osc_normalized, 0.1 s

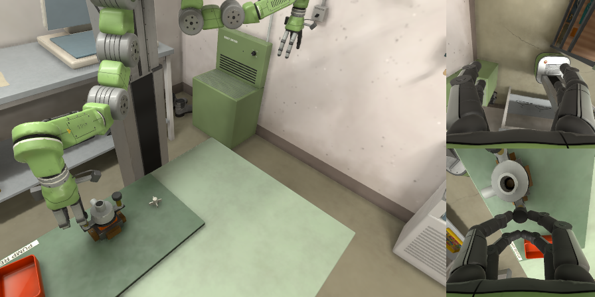R 273 -603 122, -1 0 -100, 87 -49 -1, 20, tips 18 -18 147, 18 18 147, -18 6 142, -18 -6 143. L 418 474 287, 0 0 -100, 0 -100 0, 126, tips 18 74 147, 18 -74 147, -18 -74 147, -18 74 147. Base. Camera 775 -781 745, -35 67 -65, 85 52 8

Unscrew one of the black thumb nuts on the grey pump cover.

[0.025, -0.002, 0.000, 0.002, -0.002, 0.354, 0.92, 0.000, 0.000, 0.000, 0.000, 0.000, 0.000, 0.000, 0.000, 0.000, 0.000, 0.000, 0.000, 0.000, 0.000, 0.000, 0.000, 0.000, 0.000, -1.00, 0.000, 0.000, 0.000, 0.000, 0.000, 0.000, 0.000, 0.000, 0.000, 0.000, 0.000, 0.000, 0.000, 0.000, 0.000]
